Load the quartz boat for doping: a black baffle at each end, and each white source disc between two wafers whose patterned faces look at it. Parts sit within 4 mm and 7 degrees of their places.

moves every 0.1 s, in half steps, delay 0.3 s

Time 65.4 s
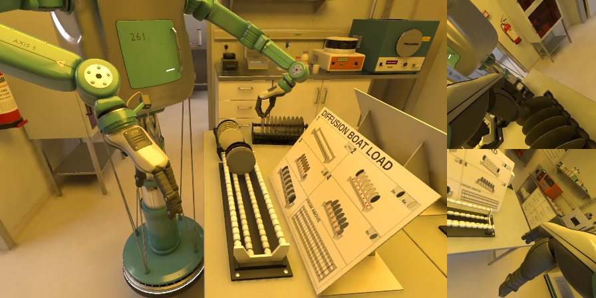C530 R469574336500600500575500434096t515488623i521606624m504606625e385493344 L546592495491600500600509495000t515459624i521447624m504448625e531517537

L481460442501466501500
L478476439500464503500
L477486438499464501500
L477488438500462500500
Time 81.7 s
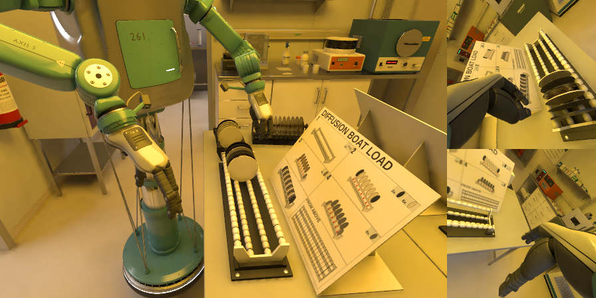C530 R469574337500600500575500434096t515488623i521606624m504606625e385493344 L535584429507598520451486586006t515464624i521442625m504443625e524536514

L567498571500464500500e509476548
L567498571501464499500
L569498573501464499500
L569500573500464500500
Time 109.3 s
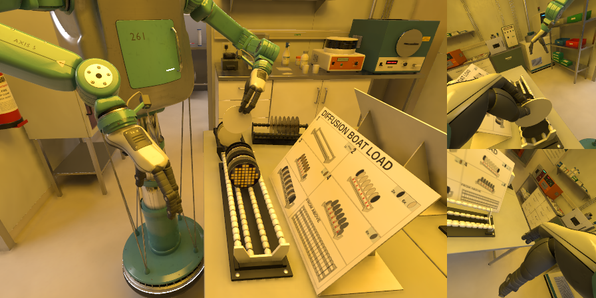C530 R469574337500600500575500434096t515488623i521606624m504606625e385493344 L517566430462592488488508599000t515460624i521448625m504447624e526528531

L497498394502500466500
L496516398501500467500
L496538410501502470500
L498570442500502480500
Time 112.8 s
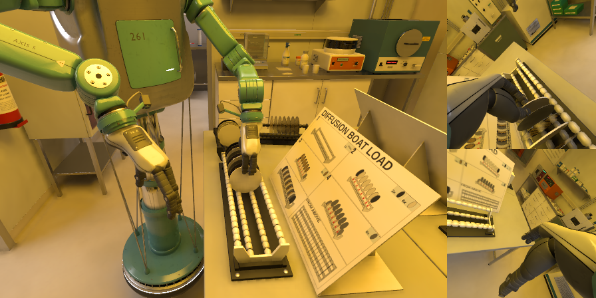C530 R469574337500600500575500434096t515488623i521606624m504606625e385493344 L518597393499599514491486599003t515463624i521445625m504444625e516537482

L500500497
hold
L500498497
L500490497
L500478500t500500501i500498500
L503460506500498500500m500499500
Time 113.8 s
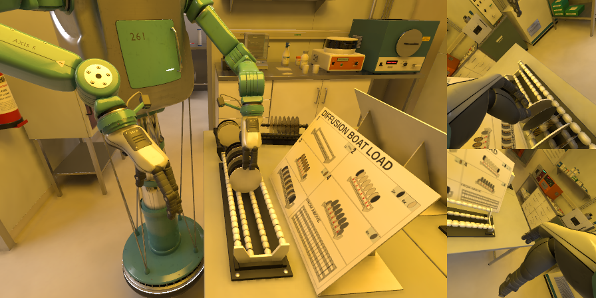C530 R469574337500600500575500434096t515488623i521606624m504606625e385493344 L519589394499599514489486598006t515465624i521443625m504444625e518536483

L539494594501464493500e516506583
L542500591503464491500e509502579
L543502590504464493500
L546500587506464494500
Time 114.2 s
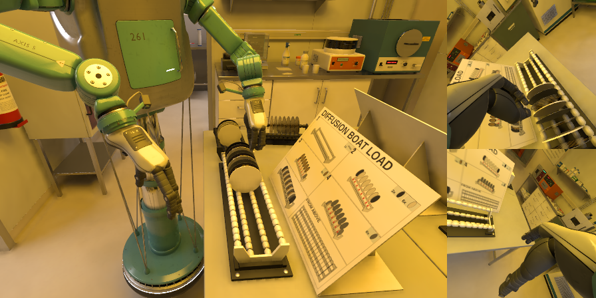C530 R469574337500600500575500434096t515488623i521606624m504606625e385493344 L526584412501599514465487593007t515464624i521443625m504442625e523537500

L550500586506464494500
L553500586507464493500
L556500583507464493500
L559500580506464494500
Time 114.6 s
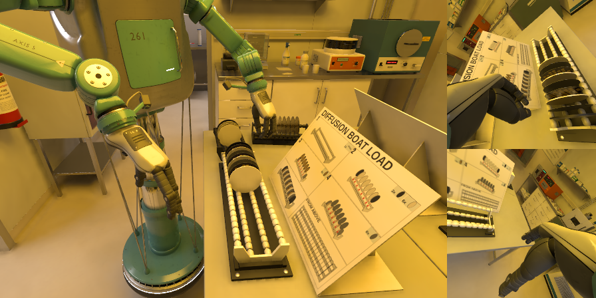C530 R469574337500600500575500434096t515488623i521606624m504606625e385493344 L536584432501598517441486580007t515464624i521443625m504442625e524536516

L562500580507464496500
L563500579507464496500e509476540
L566500576508464494500
L571500573508464494500
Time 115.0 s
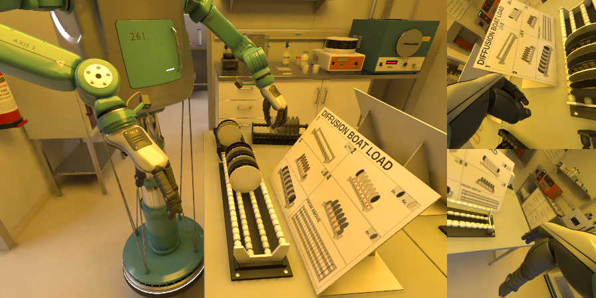C530 R469574337500600500575500434096t515488623i521606624m504606625e385493344 L548584450500598522421486560007t515464624i521443625m504442625e524533527

L573502571508464497500
L574502570508464497500
L577500570508464497500
L579502568508464497500
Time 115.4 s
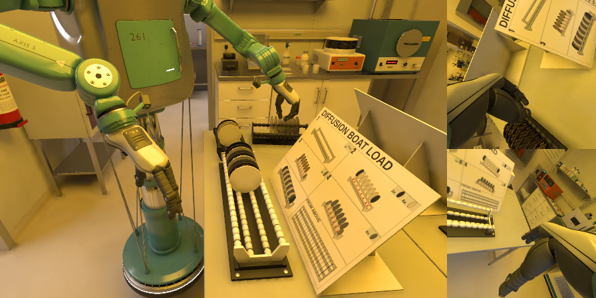C530 R469574337500600500575500434096t515488623i521606624m504606625e385493344 L563584466496596527407486535007t515464624i521443625m504442625e526528534

L577508564508466497500
L560522553506474497500
L539532538503484497500
L517532522
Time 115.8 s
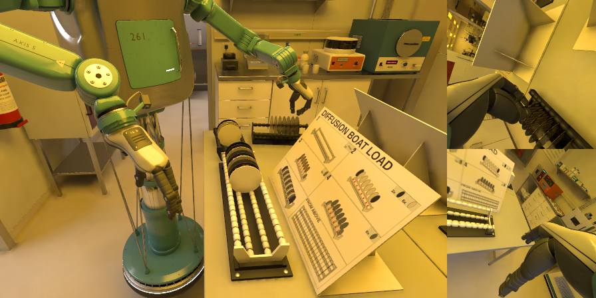C530 R469574337500600500575500434096t515488623i521606624m504606625e385493344 L580585482489594531401486508007t515464624i521443625m504442625e527526534

L506524511501498499500
L501514504
hold
hold
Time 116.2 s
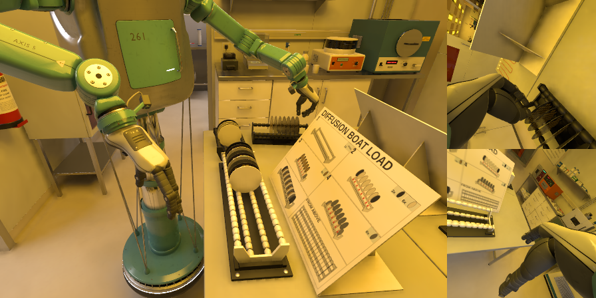C530 R469574337500600500575500434096t515488623i521606624m504606625e385493344 L585591488487594531401487500007t515464624i521443625m504442625e527527533

hold
L499514504
L499526507e499500501
L499530510
L502528510
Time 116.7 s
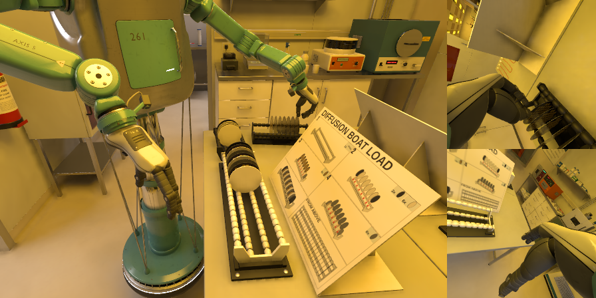C530 R469574337500600500575500434096t515488623i521606624m504606625e385493344 L585592488488594531401487500007t515464624i521443625m504442625e526528533

L500524508
L499514504
L499508501
hold
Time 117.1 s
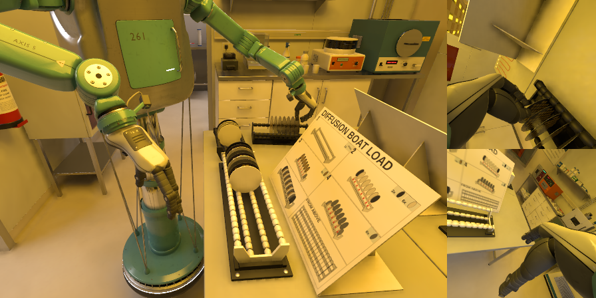C530 R469574337500600500575500434096t515488623i521606624m504606625e385493344 L585599490488594532401487500007t515464624i521443625m504442625e526529533

L500500500
hold
Lt500497500i500502500m500503500
Lt500495500i500504500m500505500
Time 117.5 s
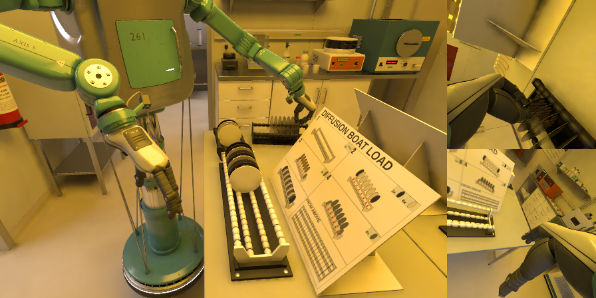C530 R469574337500600500575500434096t515488623i521606624m504606625e385493344 L585600490488594532401487500006t515464624i521443625m504442625e525529532

Lt500495500i500504500m500505500
Lt500495500i500505500m500505500
L500500500499502499500t500498499i500501499m500501499
L497496500500504489500t501495498i499502499m500502499
L494492500500508477500t501490496i499504498m500502498
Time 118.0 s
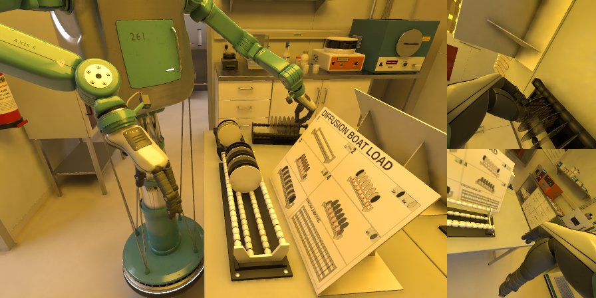C530 R469574337500600500575500434096t515488623i521606624m504606625e385493344 L585600490488594531401487500000t515460625i521447625m504447626e525529533

L493490501498510473500m500503498
L493486501497508475500t501490497i500506498m500504498
L496472499497504483500t501491497
L499454499500502494500
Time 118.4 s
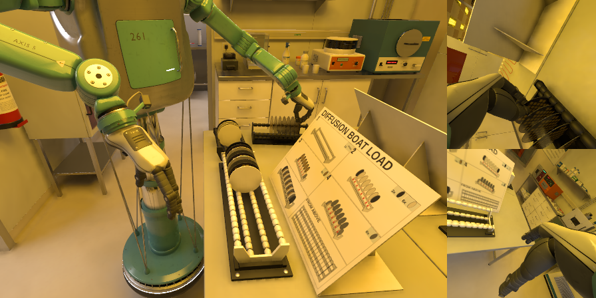C530 R469574337500600500575500434096t515488623i521606624m504606625e385493344 L584599490502595531400501506000t515459624i521447625m504447625e523529537

L501432501
L500412500
L496400493500502500500
L489400483499506501500
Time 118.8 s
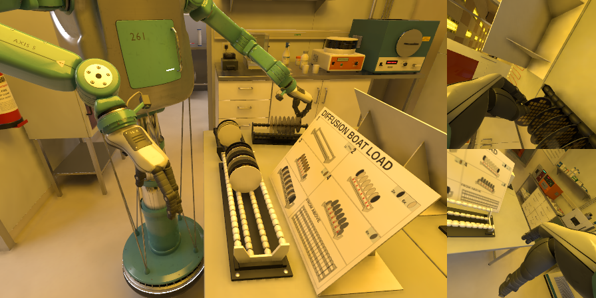C530 R469574336500600500575500434096t515488623i521606624m504606625e385493344 L584589490510595530401508508000t515458624i521447625m504447625e524525542

L470420459496518501500
L451448433496528501500e510488496
L440472416493534501500
L437488410492536503500
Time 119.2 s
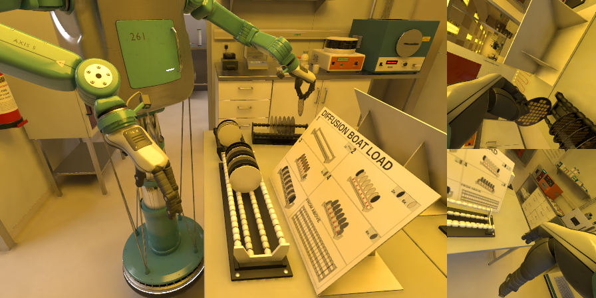C530 R469574337500600500575500434096t515488623i521606624m504606625e385493344 L581569486512595528401508515000t515458624i521447625m504447625e526518545

L437496413493538504500
L438498412493538504500
L438498412493538504500
L438498412492538506500
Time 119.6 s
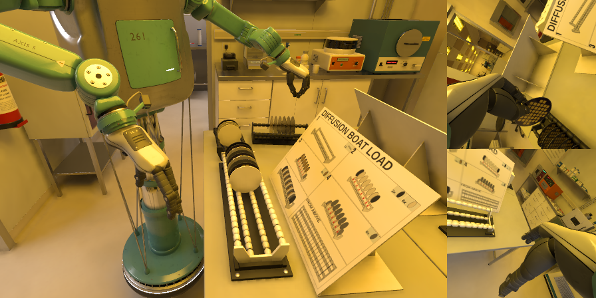C530 R469574337500600500575500434096t515488623i521606624m504606625e385493344 L568565467517597519409508540000t515458624i521447625m504447625e527521540

L440498410492538506500
L441500412493538504500e505518452
L441498412493538507500
L441498412493538507500
